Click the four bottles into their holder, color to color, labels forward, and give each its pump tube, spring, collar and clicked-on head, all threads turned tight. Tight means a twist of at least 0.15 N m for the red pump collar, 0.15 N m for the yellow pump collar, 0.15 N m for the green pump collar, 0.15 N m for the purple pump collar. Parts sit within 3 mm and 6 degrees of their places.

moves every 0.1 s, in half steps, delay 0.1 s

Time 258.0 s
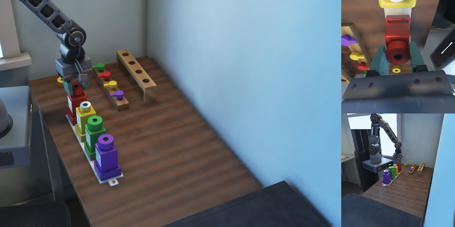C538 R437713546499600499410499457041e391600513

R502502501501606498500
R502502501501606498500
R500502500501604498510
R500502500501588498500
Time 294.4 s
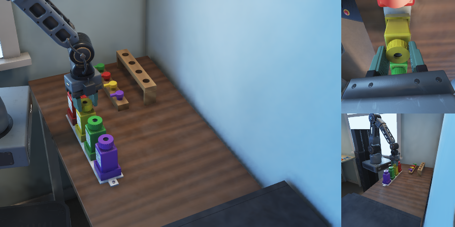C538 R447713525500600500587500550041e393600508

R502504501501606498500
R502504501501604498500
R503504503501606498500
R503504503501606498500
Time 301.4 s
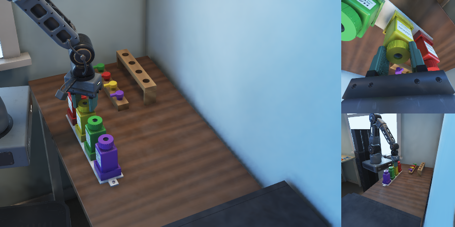C538 R447714526499600500410499544041e394600508

R503502500501540498500
R504502501501518498500
hold
hold
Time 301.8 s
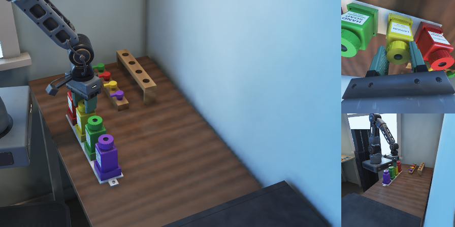C538 R447714525500600500422500563041e394600508

R500502500500500500500
hold
hold
hold
R500502500500500500515
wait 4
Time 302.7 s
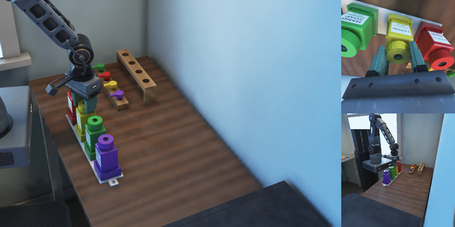C538 R447714525500600500422500563046e394600508

hold
hold
hold
R503486500500504500500
R503470503500500500492
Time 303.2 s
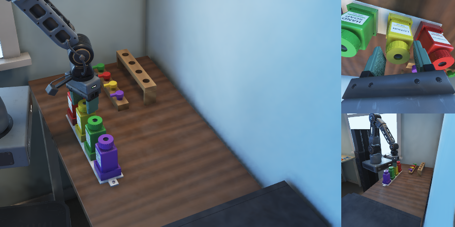C538 R447713525500600500423500563056e394600508

R503460513498484499500
R504460529498464499500
R506472552500444500500
R508486569499430502500
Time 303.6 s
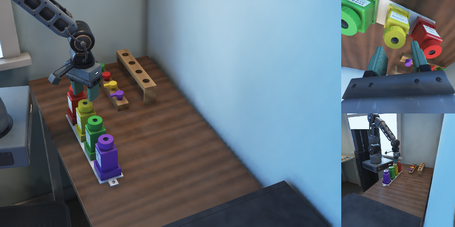C538 R448704532501600500409501542048e388599508

R509498577499426502500
R507506579500424500500
R509508577502424501500
R509508580502424501500
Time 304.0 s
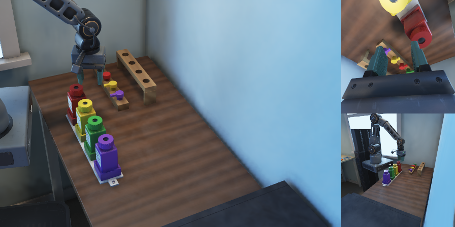C538 R449704547500600499400500493048e392600512

R509510580500424500500
R509510580500424500500
R510510579500426500500
R509512577503426500500
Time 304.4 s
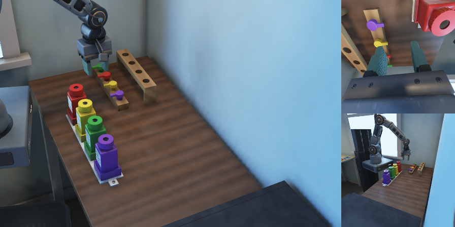C538 R451705565500600499421500439048e399603521

R509516577503424500500
R508520575500424500500
R508526575500426500500
R508534572500426500500
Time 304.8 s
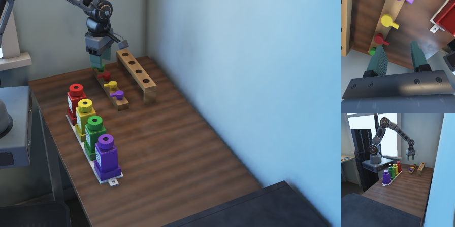C538 R453709582500600500468500405048e404608531

R507544563500424500500
R506552552500428500500
R503552534501440498500
R502546520501454498500
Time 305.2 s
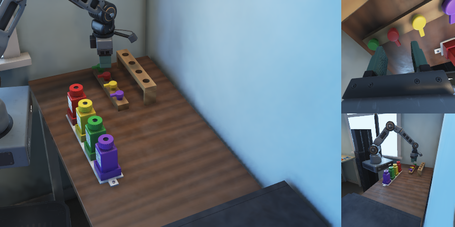C538 R454718595500600499523499403048e410617542

R502536507500470500500
R502530501502480501500
R502518501
R500508500500498500500
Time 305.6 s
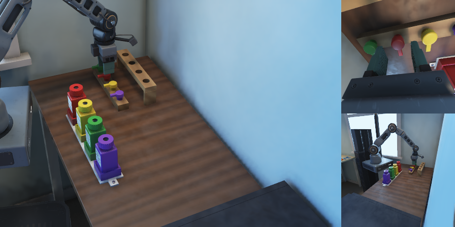C538 R454726597500600500543500410048e413621546

hold
hold
R501510498500498500500
R500522500
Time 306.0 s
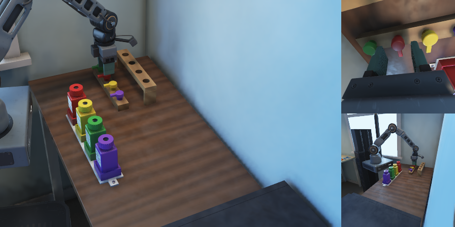C538 R454726597500600500543500410048e413622546

R500528500500498500500
R500528500500498500500
R500524500
R502518501
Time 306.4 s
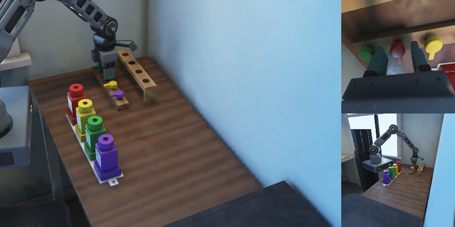C538 R454732597500600500545500411048e414624548

R500512500
hold
hold
R500500500500500500467
hold
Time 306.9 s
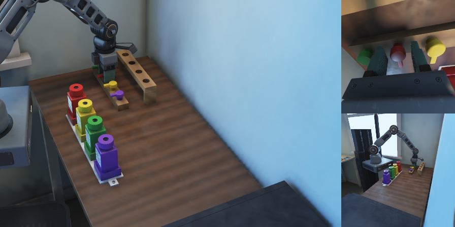C538 R454734597500600500545500411048e415625549

hold
hold
hold
hold
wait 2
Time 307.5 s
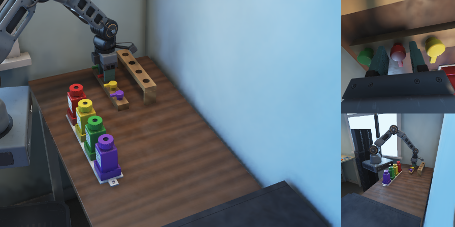C538 R454733597500600500545500411034e415625549

hold
hold
hold
hold
R500488500
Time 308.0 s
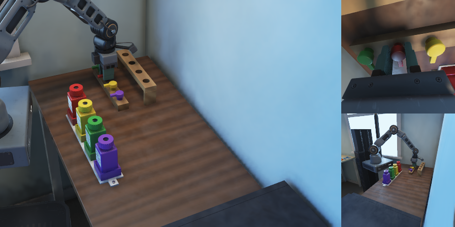C538 R454733597500600500545500411027e415625549

R500470500
R500460497
R498452496
R494436485
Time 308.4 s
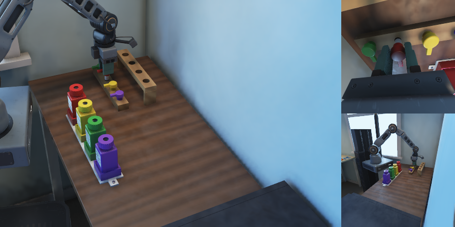C538 R454726597500600500545500411027e413622547

R489424470
R481424448
R475434430
R471446416
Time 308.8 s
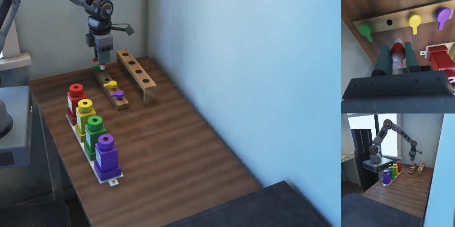C538 R451710588500600500545500411027e407613538

R469456409
R466466407
R466474404
R466480404
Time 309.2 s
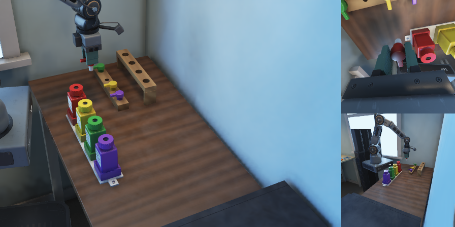C538 R444700568500600500545500411027e396603521

R467484408
R473490423
R479500441
R487510463
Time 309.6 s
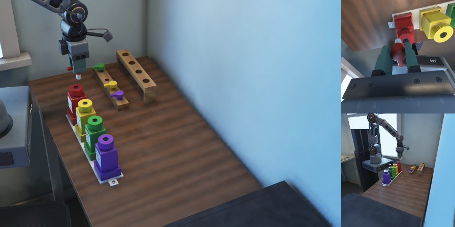C538 R438696550500600500545500411027e384599508

R494516479
R499514492
hold
hold
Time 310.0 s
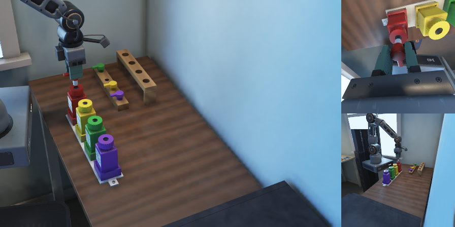C538 R437698546500600500545500411027e381598506

hold
R500504500
R500508500
R500510497
R500510497
R500510500
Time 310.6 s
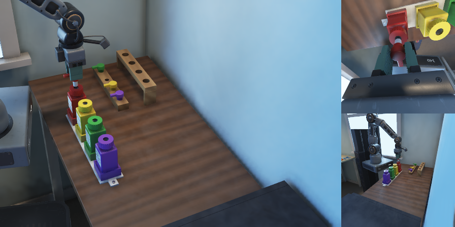C538 R437700546500600500545500411027e382598506

R502510501
R502510501
R500510500
R500508500
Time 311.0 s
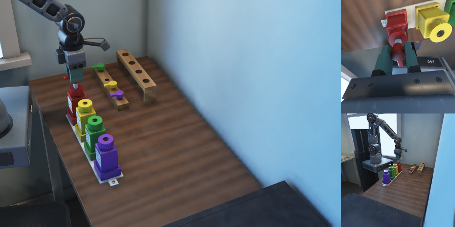C538 R437701546500600500545500411027e383598507

hold
hold
hold
R500508500
R500514500
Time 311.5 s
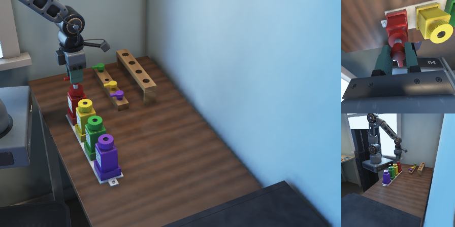C538 R437702546500600500545500411027e384598508

R500516500
R498520499
R498524499
R498522499
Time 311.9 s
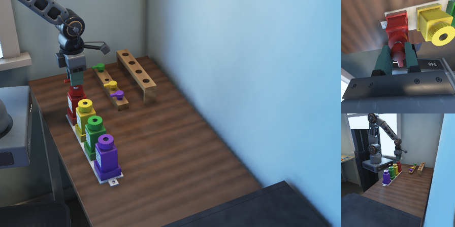C538 R437705546500600500545500411027e385599509

R498520499
R498522499
hold
R498522499
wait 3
R498524499
R498528499
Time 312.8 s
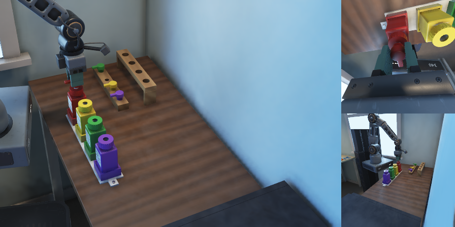C538 R437705546501600500545500411027e386599509

R498530499
R498524499
R498522499
hold
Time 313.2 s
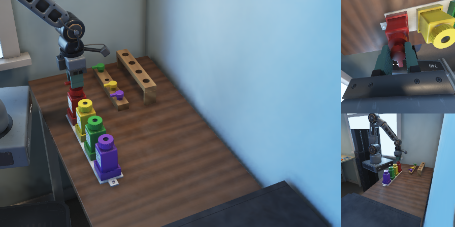C538 R437706546501600500545500411027e387599510

hold
R498516499
R500512500
R500506500
R500502500
R500500500
hold
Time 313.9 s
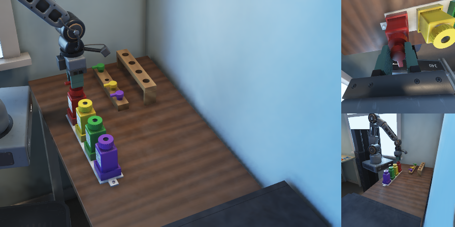C538 R437706546500600500545500411027e386599510

hold
R500502500500500500500
hold
hold
hold
R500502500500500500517
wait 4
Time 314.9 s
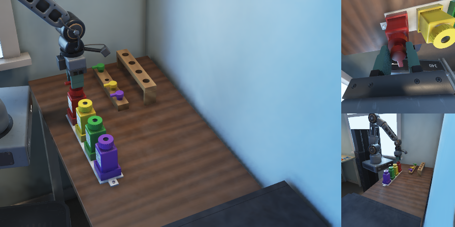C538 R437706546500600500545500411036e386599510

hold
hold
hold
R500488500
R500472503500500500504
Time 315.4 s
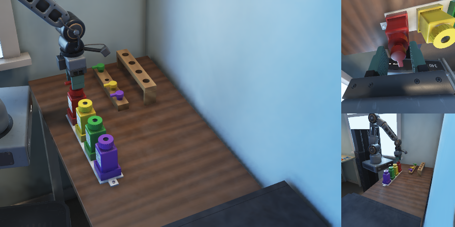C538 R437706546500600500545500411044e386599510

R501462514
R504460532
R511478561500502500500
R515498585
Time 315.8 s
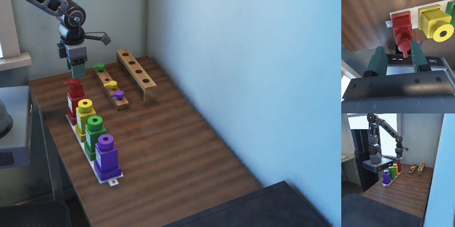C538 R438697551501600500545500411048e383598508

R516514597
R515520598
R516522597
R518522598
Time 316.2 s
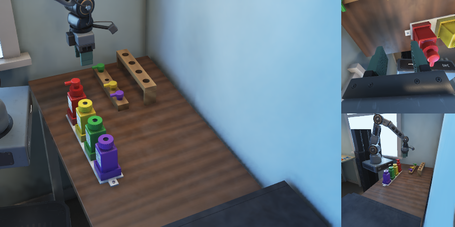C538 R441700572500600499544499410048e392601519

R518526598
R514530595
R516538594502502501500
R517546589
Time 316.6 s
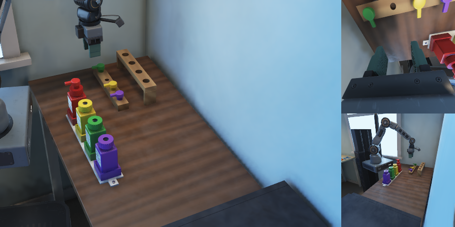C538 R444705593500600499544499410048e401608534

R514560577
R510568563501500498500
R507564542
R505552522
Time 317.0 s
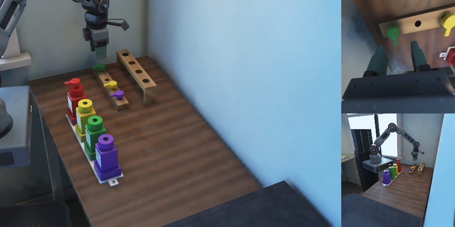C538 R446718609500600499543499410048e407620549

R504540508
R503530503
R500518500
hold
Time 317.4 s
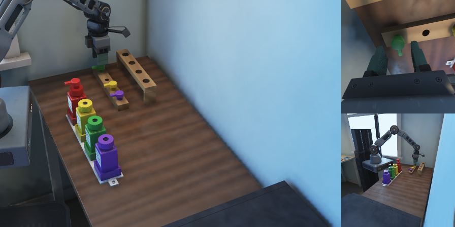C538 R447726611500600500543500410048e410626553

R500502500
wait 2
R500512500500498500500
R500522500
R500526500500498500500
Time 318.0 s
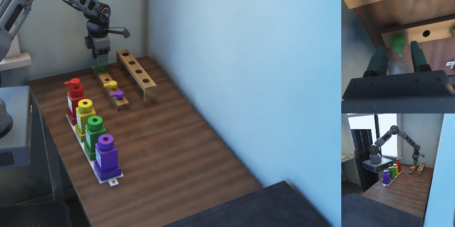C538 R447727611500600500544500410048e410626554

R500524500500498500500
R500522500500498500500
R500518500
R500512500
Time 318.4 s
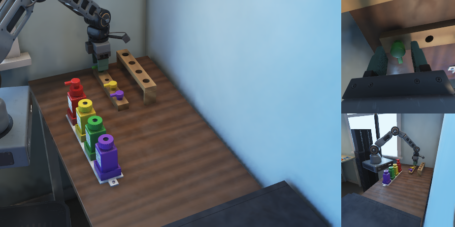C538 R447732611500600500545500411048e411629555

hold
hold
R500502500500500500468
hold
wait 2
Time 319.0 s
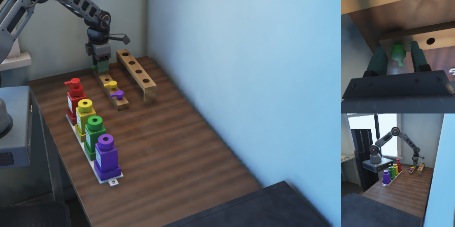C538 R447733611500600500545500411048e411629556

hold
hold
hold
hold
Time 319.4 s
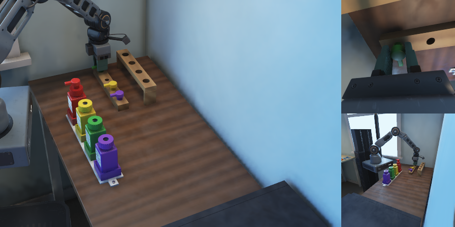C538 R447733611500600500545500411027e411629556

hold
hold
R498484499
R498468499
R500458497
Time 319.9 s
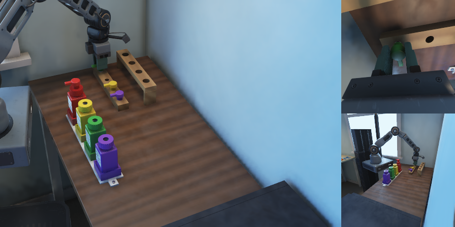C538 R447730611500600500545500411027e411629555

R501448496
R501434480
R504424461
R506428437
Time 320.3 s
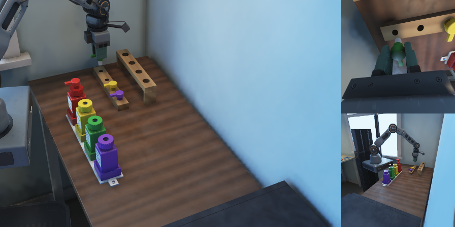C538 R447717608501600500545500411027e408622550

R508440415
R508454403
R509466396
R510478394
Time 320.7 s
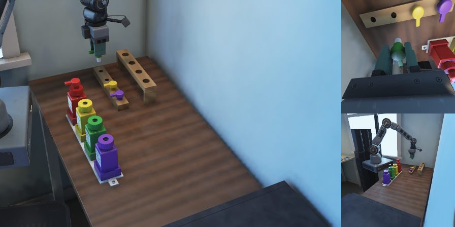C538 R449704589500600501545500411027e403610536

R511484392
R510488394
R510488391
R510488391
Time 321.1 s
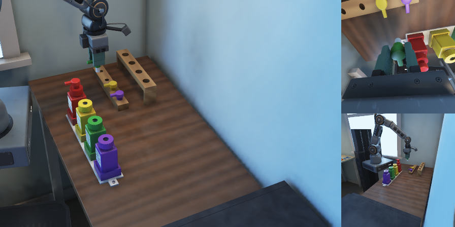C538 R451700566500600501545500411027e398603521

R510490391
R510490391
R511490390
R511490390
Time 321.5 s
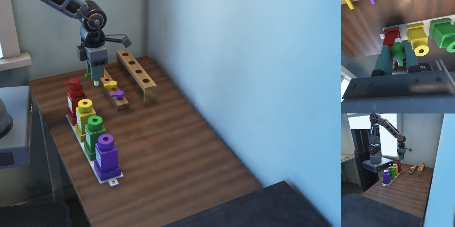C538 R454697542500600501545501411027e391600511

R511490390
R511490392
R512494395
R509506414
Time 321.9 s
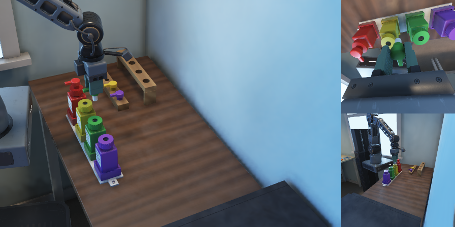C538 R456694518500600501545501411027e386599505

R507520438
R505528463
R504526483
R501516496
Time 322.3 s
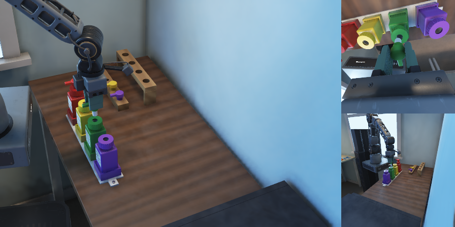C538 R458697506500600501545500411027e388599503

hold
R500504500
hold
hold
R500502497499502502500
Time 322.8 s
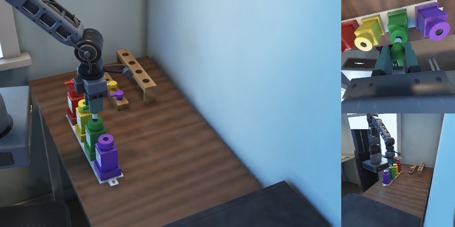C538 R458699506500600500545500411027e389599503

R498502496
R500506497
R498510499
R500512500
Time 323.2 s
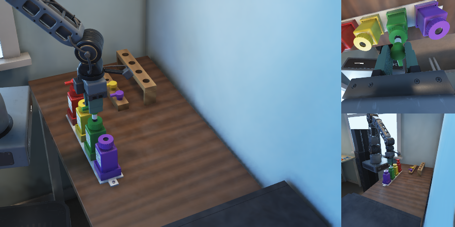C538 R457699505500600500544500410027e389599503

R500512500
R500512500
R500510500
R500508500
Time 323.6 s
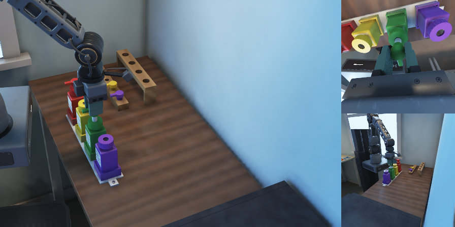C538 R457701505500600500544500410027e391599503

hold
hold
R500508500
R500514500
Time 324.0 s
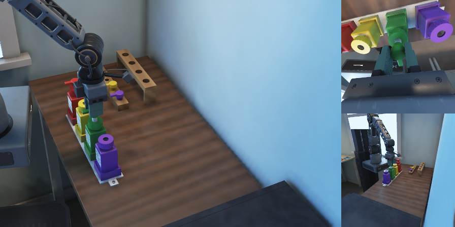C538 R457702505500600500544500410027e391599504

R500516500
R500520500
R500524500
R500522500
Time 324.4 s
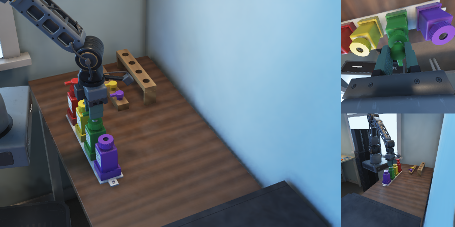C538 R457704505500600500544500410027e393600504

R500520500
R500522500
hold
R500522500
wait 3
R500524500
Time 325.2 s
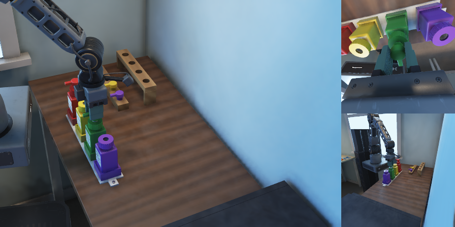C538 R457705506500600500545500410027e394600504

R500528500
R500528500
R498522499
hold
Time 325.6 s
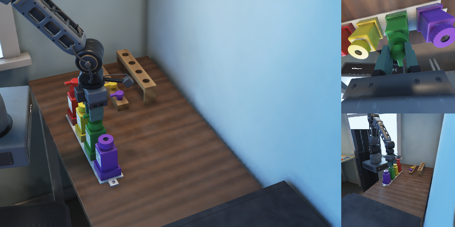C538 R457706506500600500545500410027e394600504

hold
hold
R500518500
R500512500
R500508500
R500502500
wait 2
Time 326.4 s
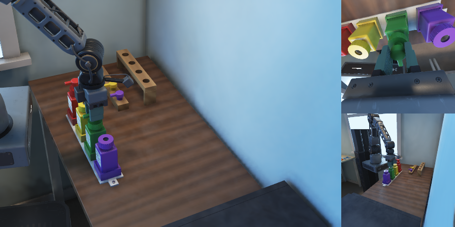C538 R457706506500600500545500410027e394600504

R500500500
hold
hold
R500502500
hold
hold
hold
R500502500500500500517
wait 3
